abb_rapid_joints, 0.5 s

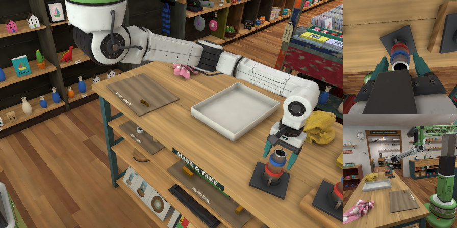R joints -3 70 87 76 -70 -87 -88, 749 -342 113, 0 0 -100, 26 -97 0, 70. Torso joints 551. Base. Camera 86 -628 757, 48 63 -61, 82 -58 4
MoveAbsJ [-2.9,69.9,87.5,75.7,-69.9,-87.3,-87.8], vmax, fine, tool0;
g_MoveTo 70.0;
Set_torso [550.5];
Set_base [0.0,0.0,0.0];

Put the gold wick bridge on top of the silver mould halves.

MoveAbsJ [-6.2,75.1,84.5,83.2,-74.5,-93.5,-90.5], vmax, fine, tool0;
